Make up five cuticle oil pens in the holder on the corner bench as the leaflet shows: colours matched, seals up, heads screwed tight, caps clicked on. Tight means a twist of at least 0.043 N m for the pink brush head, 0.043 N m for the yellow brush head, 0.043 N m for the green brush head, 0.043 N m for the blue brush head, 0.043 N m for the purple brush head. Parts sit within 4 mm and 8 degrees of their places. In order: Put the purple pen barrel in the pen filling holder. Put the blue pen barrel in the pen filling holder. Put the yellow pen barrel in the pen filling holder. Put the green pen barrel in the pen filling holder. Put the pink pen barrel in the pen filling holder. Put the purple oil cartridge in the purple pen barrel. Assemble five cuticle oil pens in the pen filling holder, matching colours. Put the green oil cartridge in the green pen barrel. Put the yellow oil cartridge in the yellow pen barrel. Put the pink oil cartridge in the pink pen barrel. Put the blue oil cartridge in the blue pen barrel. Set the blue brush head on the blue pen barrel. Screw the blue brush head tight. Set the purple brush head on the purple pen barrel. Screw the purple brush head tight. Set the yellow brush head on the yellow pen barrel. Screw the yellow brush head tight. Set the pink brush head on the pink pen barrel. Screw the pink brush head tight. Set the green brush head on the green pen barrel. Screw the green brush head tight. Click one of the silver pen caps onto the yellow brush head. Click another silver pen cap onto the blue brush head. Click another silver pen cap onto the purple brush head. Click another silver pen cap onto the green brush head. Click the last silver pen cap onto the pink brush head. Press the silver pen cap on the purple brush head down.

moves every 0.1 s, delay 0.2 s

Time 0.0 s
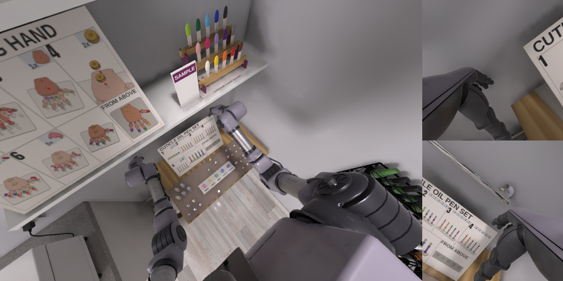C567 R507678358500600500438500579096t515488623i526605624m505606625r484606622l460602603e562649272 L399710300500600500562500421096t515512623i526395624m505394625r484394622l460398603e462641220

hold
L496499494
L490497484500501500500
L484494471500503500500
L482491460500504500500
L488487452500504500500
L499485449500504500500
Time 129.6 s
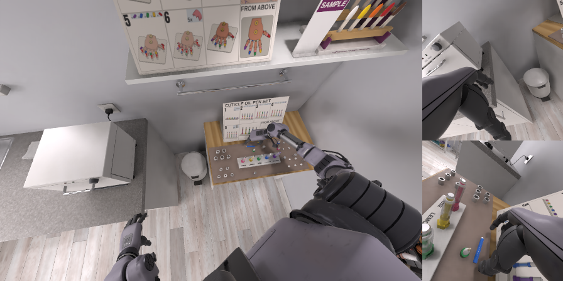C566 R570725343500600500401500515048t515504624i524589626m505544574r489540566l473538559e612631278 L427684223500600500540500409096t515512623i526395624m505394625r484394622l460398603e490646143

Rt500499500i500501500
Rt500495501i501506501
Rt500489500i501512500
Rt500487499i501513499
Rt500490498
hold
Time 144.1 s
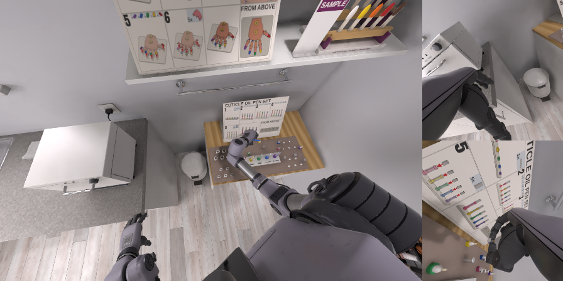C566 R566708342566575499518486598000t515535608i522554610m505544565r488542558l472539553e572654251 L427684223500600500540500409096t515512623i526395624m505394625r484394622l460398603e490646143

B486481485
B476469476
B468460469
B466457466
B469460468
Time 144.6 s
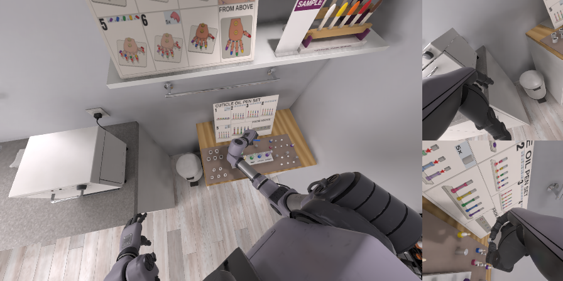C566 R571707339566575497520486597000t515535608i522554610m505545567r488542558l472540553e571653249 L428683225500600500538500407096t515512623i526395624m505394625r484394622l460398603e488645142

B476469475
B485480484
hold
hold
hold
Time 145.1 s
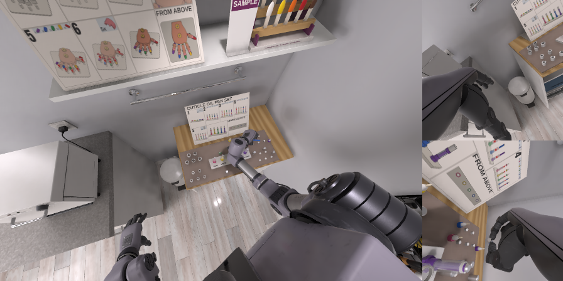C567 R569707339566575499517486598000t515535608i522554610m505545567r488542558l472540553e573653248 L429684220500600500541500409096t515512623i526395624m505394625r484394622l460398603e492645140

hold
hold
hold
hold
R498499498500496501500
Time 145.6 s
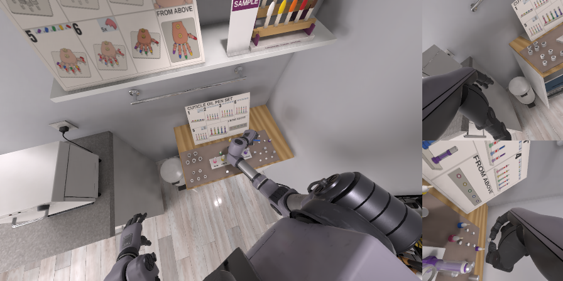C566 R567707341566575499517486598000t515535608i522554610m505545567r488542558l472540553e572654251 L427684222500600500541500409096t515512623i526395624m505394625r484394622l460398603e491645142

R495497495500492503500
R494496492500489506500
R493495491499488510500
R494495492498488513500r500499501
R495495493497488515500l500499501
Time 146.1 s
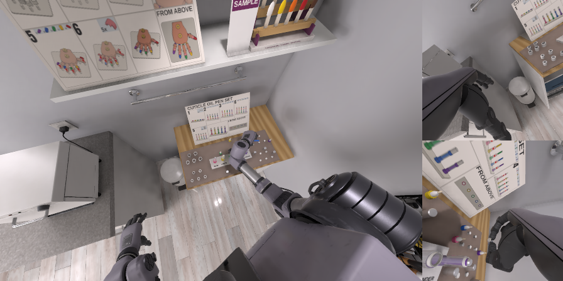C567 R565706337560579507506487599000t515535608i522554610m505545567r488542558l472540553e577653243 L428684219500600500541500409096t515512623i526395624m505394625r484394622l460398603e493645139

R496495493497489516500
R496495494496490516500
R496496495495491516500t500504498i500497498r500501499l500500499
R496496496495491516500i500496498m500500499l500501499
R497496496494491517500t501505498m500500498r500501498l500501498
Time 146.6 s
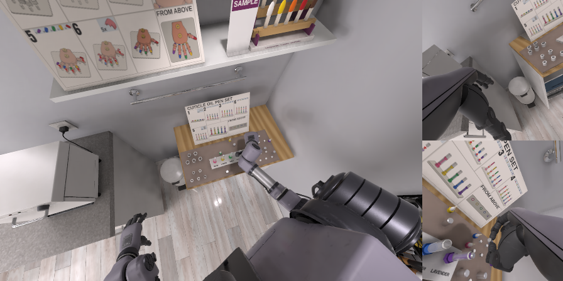C567 R561704333535593511489493599000t515535608i522554610m505545567r488541559l473539554e591649237 L428684219500600500541500409096t515512623i526395624m505394625r484394622l460398603e492645139

R497496495493491517500t501506497i500495497m500500497r500501498
R497496496492492516500l500501498
R497497497492492516500
R497498497492492516500t501507497i499493497m500500499r500500499
R498498497491492516500
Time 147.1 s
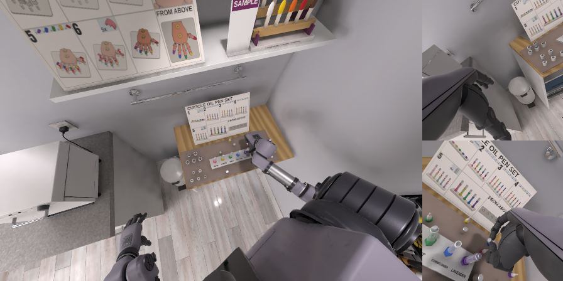C567 R558703330505600502474499597000t515535608i522554609m505545564r488543557l472540551e609641241 L428684219500600500541500409096t515512623i526395624m505394625r484394622l460398603e492645139

R498497497490492516500
R497497498490492515500
R497498498490492514500
R496499498489492514500
R497499498489491514500
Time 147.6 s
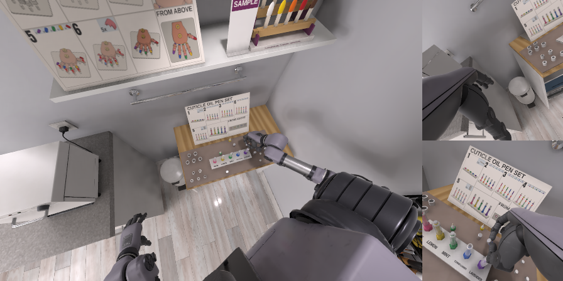C567 R555701328478596484459506591000t514535608i521554610m505545563r488543556l472540551e625627253 L428684219500600500541500409096t515512623i526395624m505394625r484394622l460398603e492645139

R497499498489491513500
R496499497488491513500
R495499497488490512500
R494498498488489511500
R492498497488489510500
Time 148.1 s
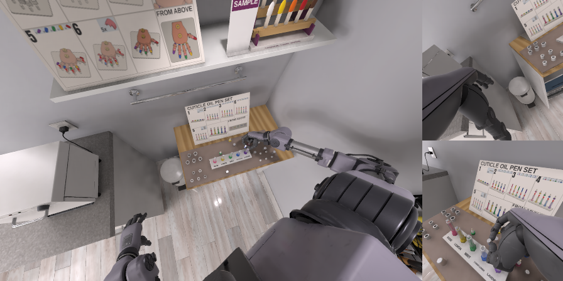C567 R552700325460583460443512581000t514535608i521553610m505545563r488543556l472540551e630617268 L428684219500600500541500409096t515512623i526395624m505394625r484394622l460398603e492645139

R491498496489487509500
R490499494491487507500
R492501495494489504500
R494502496497491502500i500495497
Rt502504498i500497498
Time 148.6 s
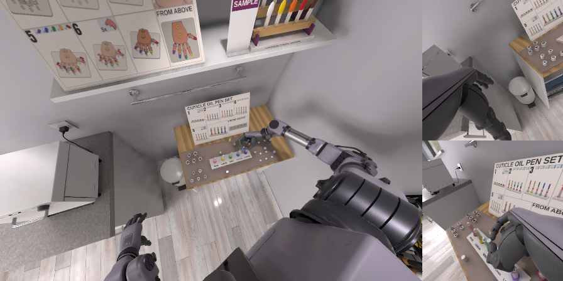C567 R548699322459567438425515565000t514535608i521554610m505545563r488543556l472540551e623622276 L428684219500600500541500409096t515512623i526395624m505394625r484394622l460398603e493645139

Rm500500502r500499501l500499501
R500501500500499499500r500499502l500499502
Rm500500503r500499503
Ri500497498
hold
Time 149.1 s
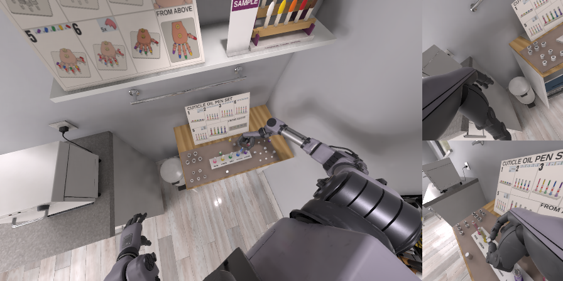C567 R547700321463566434421515559000t515535609i521554610m505545565r488542557l472539552e619626277 L428684219500600500541500409096t515512623i526395624m505394625r484394622l460398603e492645139

R501500501
R500501503501500500500
R500502504502500500500
R499502503
R500502502
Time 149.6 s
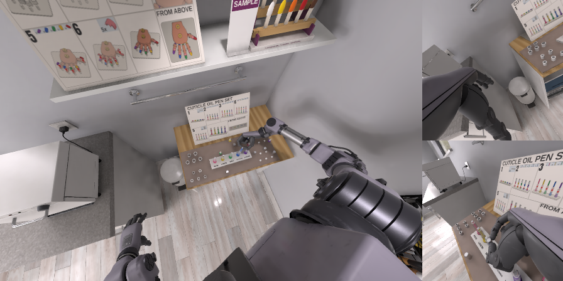C567 R547700322464566435421515559000t515535608i521554610m505545566r488542559l472539553e618626277 L428684219500600500541500409096t515512623i526395624m505394625r484394622l460398603e492645139

R500502501501500500500
hold
hold
hold
hold
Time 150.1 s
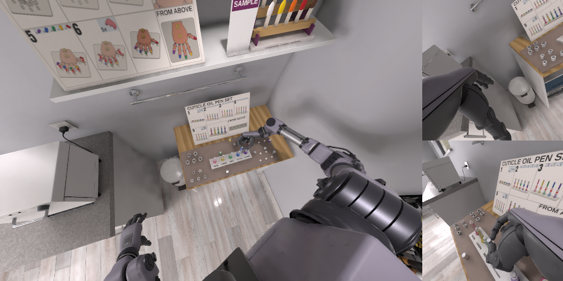C567 R547701322463567436421514560000t515535608i521554610m505545566r488542559l472539553e617627277 L428684219500600500541500409096t515512623i526395624m505394625r484394622l460398603e492645139

R500502500
R500503500
R500504500
R500504500
R500504500
R500504501
R500504501
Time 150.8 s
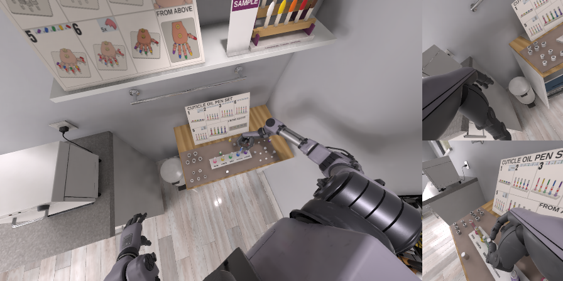C567 R547702322463567436421514560000t515535608i521554610m505545566r488542559l472539553e616628277 L428684219500600500541500409096t515512623i526395624m505394625r484394622l460398603e492645139

R500505500
R500505499
R500506499
R500506500
R500506500
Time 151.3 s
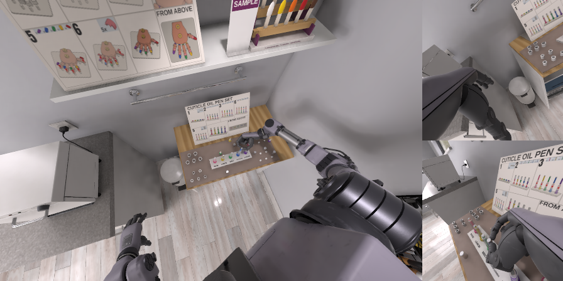C567 R547705322463567436421514560000t515535608i521554610m505545566r488542559l472539553e615630276 L428684219500600500541500409096t515512623i526395624m505394625r484394622l460398603e493645139

R500505500
R500505500
R500505500
R500506500
R500506500
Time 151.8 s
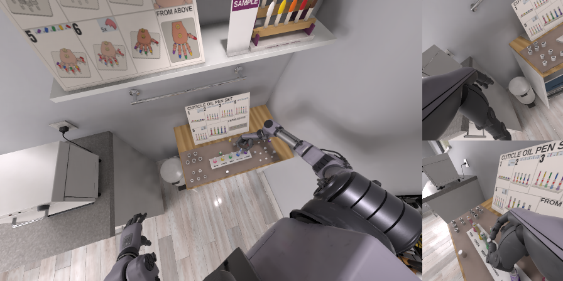C567 R547708322463567436421514560000t515535608i521554610m505545566r488542559l472539553e612632276 L428684219500600500541500409096t515512623i526395624m505394625r484394622l460398603e493645139

R500506500
R500505500
R499505500
R500506500
R500506500
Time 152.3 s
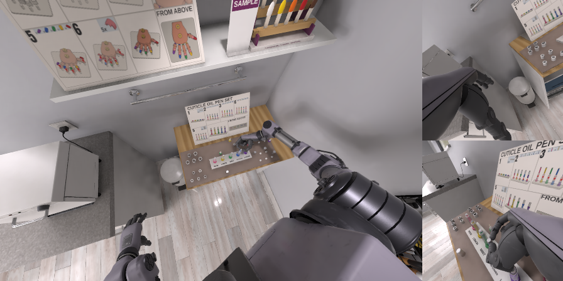C567 R547711322463567436421514560000t515535608i521554610m505545566r488542559l472539553e610633276 L428684219500600500541500409096t515512623i526395624m505394625r484394622l460398603e493645139

R500505500
R500505500
R500506500
R500506500
hold
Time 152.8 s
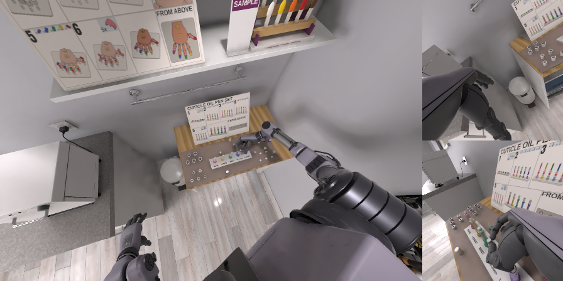C567 R547714322463567436421514560000t515535608i521554610m505545566r488542559l472539553e607635276 L428684219500600500541500409096t515512623i526395624m505394625r484394622l460398603e493645139

R500499499l500500501
hold
hold
Rr500500499l500500499
hold
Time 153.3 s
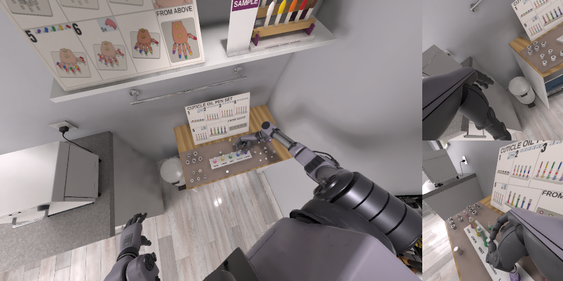C567 R547714322464567436421514560000t516535608i521554610m505545566r488542559l472539554e607636276 L428684219500600500541500409096t515512623i526395624m505394625r484394622l460398603e492645139

hold
Rt501502499i500498499
R500500500500499500500t500500499i500499500r500500501l500500501
Rt500499500i500501500
R500500500500499500500t500499500
R500500500t500499500i500502500
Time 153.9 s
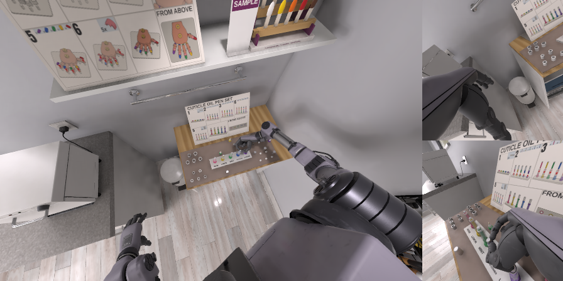C567 R547714322464567436421514559000t516535608i521554610m505545566r488542558l472539553e607636276 L428684219500600500541500409096t515512623i526395624m505394625r484394622l460398603e492645139

Rt500497500i501505500m500499502r500499502l500499502
Rt500493500i501508500m500499505r500499504l500499504
Ri501508500m500500506r500499505l500499504
R500496500499500500500t500496500m500500505r500499504l500499503
R500490500498501500500t500499500m500500503r500500503l500499502
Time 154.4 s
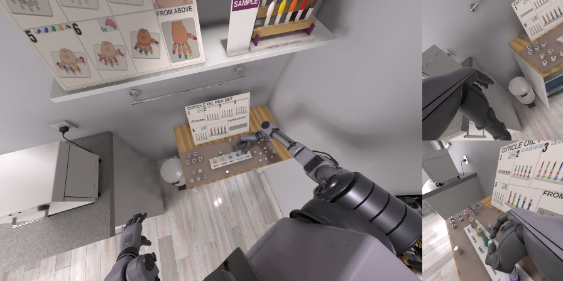C567 R547714322464567435420514559005t516531608i522559610m505544568r489541561l473539556e606636276 L428684219500600500541500409096t515512623i526395624m505394625r484394622l460398603e492645139

R501487500498502500500r500500502
R500486500m500500501l500500501
R500489500
hold
hold
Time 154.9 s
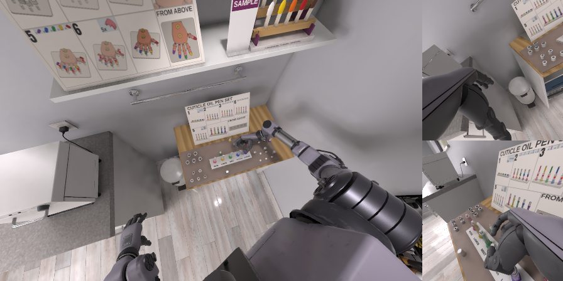C567 R547710322463566434421516560011t515528608i522564610m505544574r489540566l473537559e610633276 L428684219500600500541500409096t515512623i526395624m505394625r484394622l460398603e492645139

hold
Rt500500502i500502502m500500501
Rt500494508i501510510m500501511
Rt499480515i502525516m500514535
Rt500469514i503534512m500537547
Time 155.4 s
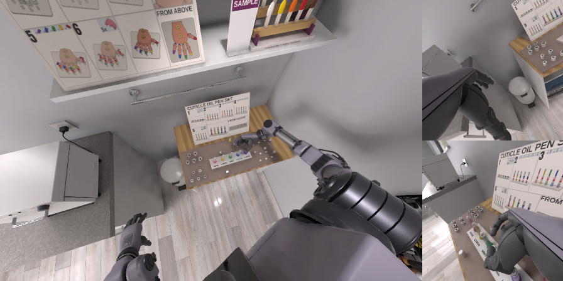C567 R547708322463566434421515560012t515527609i523566611m505543575r489540566l473538559e611632276 L428684219500600500541500409096t515512623i526395624m505394625r484394622l460398603e492645139

Rt500467506i503528504m500557537
Ri501513499m500548516
Ri500505498m500528501
Rm500510499
hold
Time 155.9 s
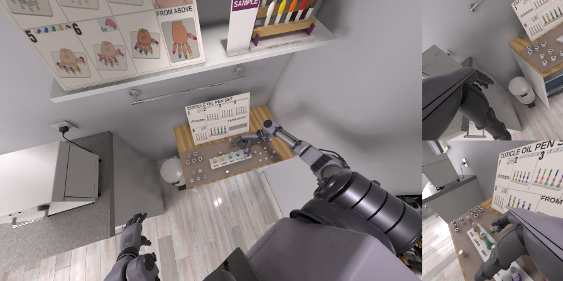C567 R547708322463566434421515560096t515489623i526603625m505600626r489540566l473538559e611632276 L428684219500600500541500409096t515512623i526395624m505394625r484394622l460398603e492645139

Ri500501500
hold
hold
R505503507t500504501i499492501m500497500
R512506516500501500500t500507502i499489501m500493500
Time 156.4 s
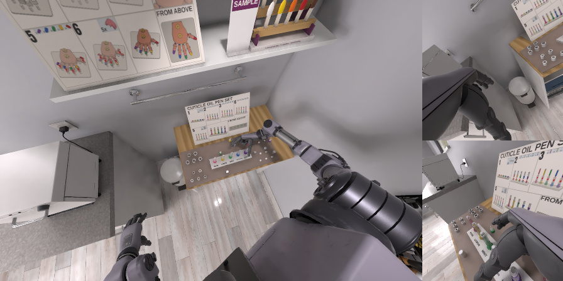C567 R547708322463566434421515560096t515487623i526606624m505606625r489540566l473538559e611632276 L428684219500600500541500409096t515512623i526395624m505394625r484394622l460398603e492645139

R519508526502502499500t500509501i499489500m500490500
R524510530506502496500t500510501i499491500m500489500
R522509528510501494500t500511500i499491500m500490500
R519508524514501492500t500510500i499490500m500490500
R515507518515501490500t500510500i499489500m500489500
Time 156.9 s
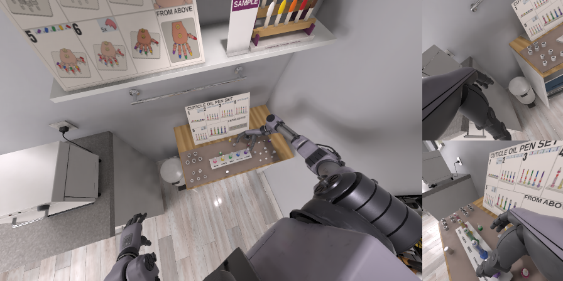C567 R555712333464571439423515562079t515499625i525591625m505594625r489540566l473538559e607632282 L428684219500600500541500409096t515512623i526395624m505394625r484394622l460398603e493645139

R512506514515500490500t500510500i499489500m500489500
R509505512516500491500t500510500i499489500m500489500
R508504511516500491500t500509500i499489500m500489500
R508504510515500491500t500509500i500495500m500489500
R508504510515501491500t500510500i500495500m500495500
